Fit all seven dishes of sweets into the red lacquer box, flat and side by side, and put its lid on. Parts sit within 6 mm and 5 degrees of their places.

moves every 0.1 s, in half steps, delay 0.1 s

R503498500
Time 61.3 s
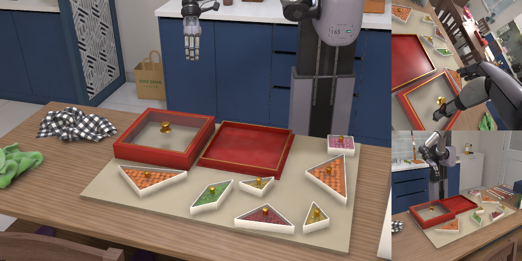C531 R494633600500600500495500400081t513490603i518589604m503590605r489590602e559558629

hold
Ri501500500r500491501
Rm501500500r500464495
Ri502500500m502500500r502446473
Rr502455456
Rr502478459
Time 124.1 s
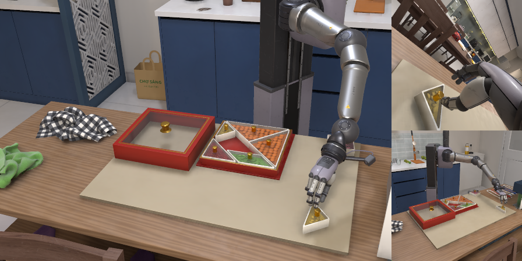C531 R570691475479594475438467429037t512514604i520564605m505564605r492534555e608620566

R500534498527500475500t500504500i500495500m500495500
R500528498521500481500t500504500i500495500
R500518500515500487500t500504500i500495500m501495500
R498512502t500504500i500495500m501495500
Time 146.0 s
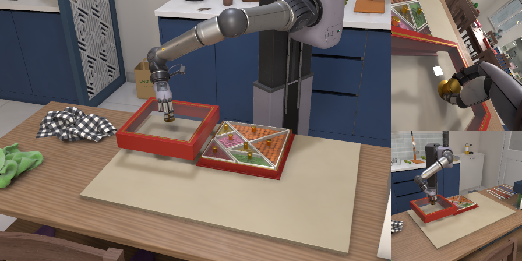C531 R470679581500600493516493402017t513522605i520553606m505549606r492534549e524606588

R660450463
R670474461r500501499
R672490461e601414474
R672504461e597426482
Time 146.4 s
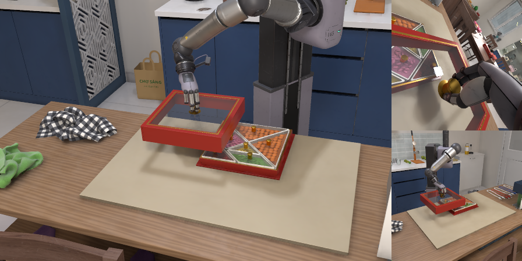C531 R493671575500600492516492402017t513522605i521553606m505549606r492534548e539587579

R670514463e589438490
R664528465t501514496i498492497r500501499e574454493
R652540469
R621542475
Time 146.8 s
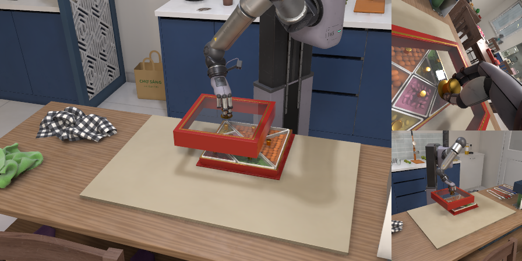C531 R519674569500600492516492402017t513522605i520553606m505549606r492535547e554576577

R587536484
R550520490
R526508497
hold
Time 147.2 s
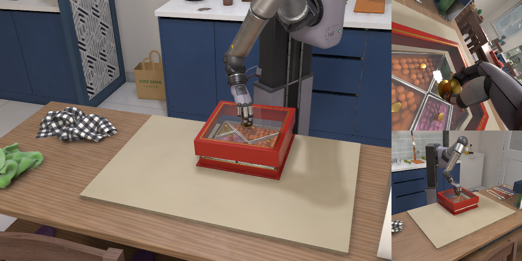C531 R532680566500600493516493402017t513522605i520553606m505549606r492536547e558575576

hold
hold
hold
R496496498502500496500
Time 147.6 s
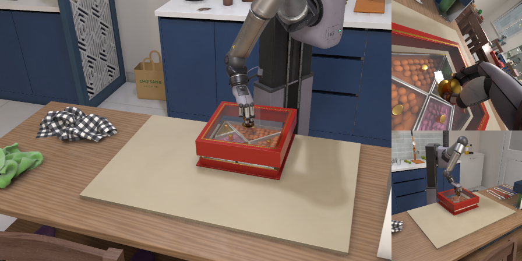C531 R533681566501600493516493402017t513522605i520553606m505549606r492536547e558575576

R492496496502500494500
R488496495502500492500
R486496495502500492500
R486496493502500492500
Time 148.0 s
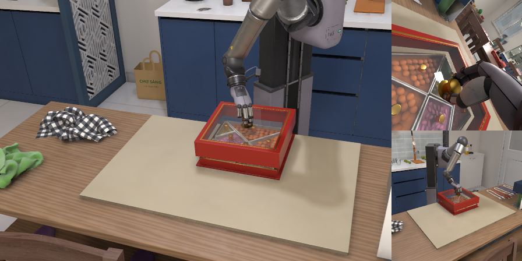C531 R532681565504600494516493401017t513522605i520553606m505549606r492536547e558575576

R486496493504500490500
R486496493504500490500
R486496493504500490500
R490500496502500490500
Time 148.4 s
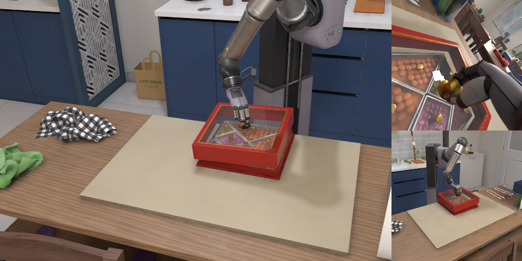C531 R529681564509600496516495401017t513522605i520553606m505549606r492536547e556576576

R494504498502500492500
R504506502502500494500
R512504505
R518502509
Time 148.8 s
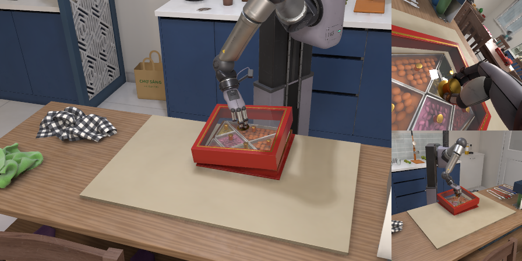C531 R529682564513599497515495401017t512522605i520553606m505549606r492536547e554578576

R518502509
R514506507
R510510504498500502500
R510514504498500506500
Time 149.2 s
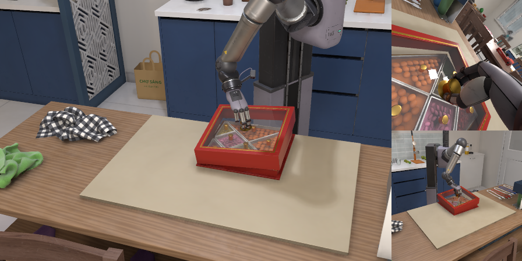C531 R531683565513599498515496401017t513522605i520553606m505549606r492536547e554578576

R510514504496500510500
R512514507493500516500
R512514507491500520500
R510510506
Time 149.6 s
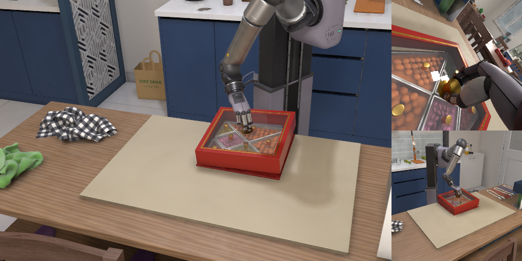C531 R532686565508600495516494401017t513522604i520553606m505549606r492536547e553579575

hold
hold
hold
hold
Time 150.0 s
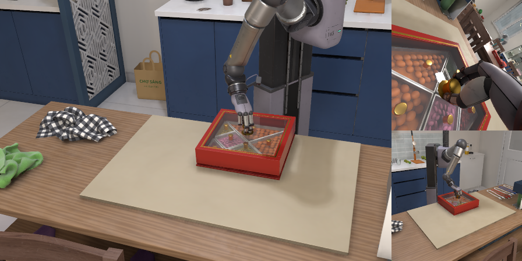C531 R532688565503600493516492402017t513522605i520553606m505549606r492536547e553580575

R504502502500500502500
R504506500
R504510502500500504500
R502508500
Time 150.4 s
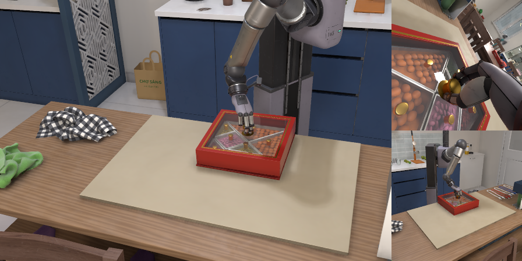C531 R533689565502600493516493402017t513522605i520553606m505549606r492536547e552580575

R502506502
R502504502498500502500
hold
hold
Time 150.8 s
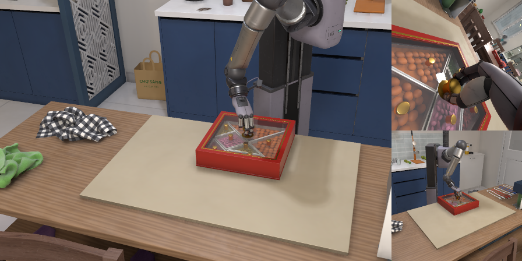C531 R533690565500600492516492402017t513522604i520553606m505549606r492536547e552582574

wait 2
R502500500t500507499i499496499m500497499
R502498500t500500501i500500501m500499500
R502496500t500498500i500502500m500502500
Rt500498500i500503500m500503500
R502494502t500497499i500504499m500504499
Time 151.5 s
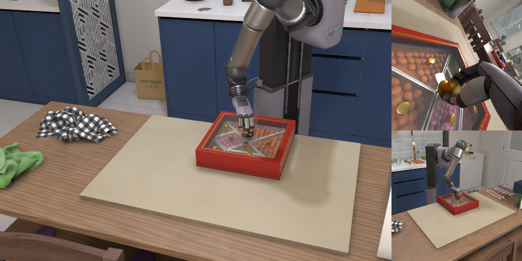C531 R533690565500600492516492402020t512520605i520554606m505551606r492536547e551582574

R502492502t500493499i500508499m500512499r500499502
R502482502t500486500i500515500m500519500r500499504
R502470500i500515500m500518500r500498506e516476509
R502450502t500493500r500499505
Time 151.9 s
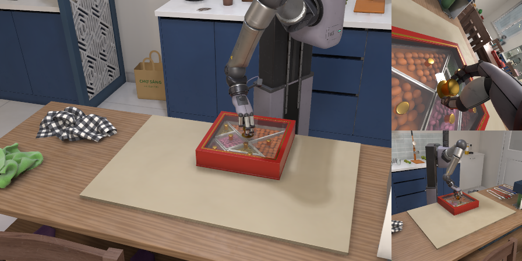C531 R533689566500600492516492402042t512511605i520565606m505565606r492535549e552581574

R500430508496498500500r500499504
R497416526490500500500i500501500r500500503
R494410542480500497500
R491418562472500495500m501500500
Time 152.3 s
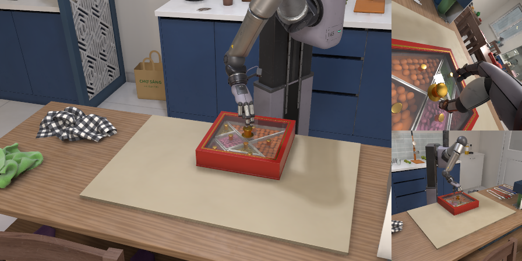C531 R532678567500599489517489402053t512507604i520572605m505573605r492534555e557575577

R489432572466500495500
R489454570468500495500
R491472558472500495500
R496486538
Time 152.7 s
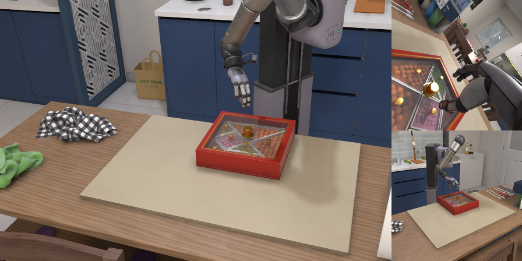C531 R530668577503596473516473405053t512507604i520572606m506573605r492534555e554572580

hold
hold
R502498504
hold
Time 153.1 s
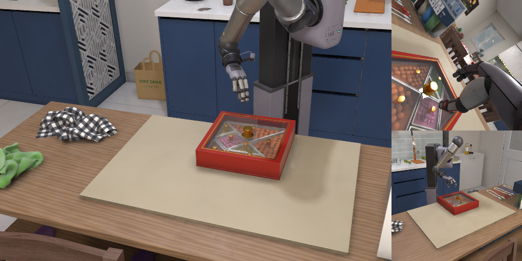C531 R530667580504594467516467407053t512507604i520572606m506573605r492534555e548575581

hold
hold
hold
hold
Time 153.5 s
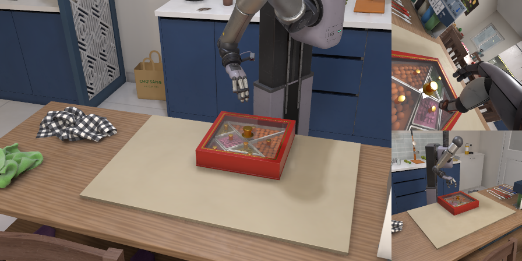C531 R530667580504594468516467407053t512507604i520572606m506573605r492534555e548575581

hold
hold
hold
hold
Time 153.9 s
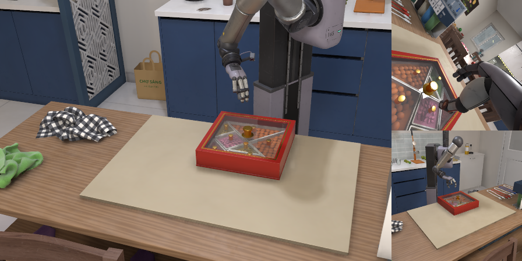C531 R530667580504594468516467407053t512507604i520572606m506573605r492534555e548575581

hold
hold
hold
hold
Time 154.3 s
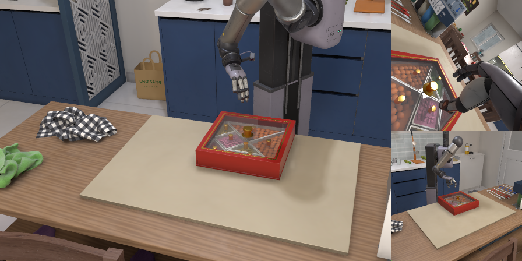C531 R530667580504594468516467407053t512507604i520572606m506573605r492534555e548575581

done
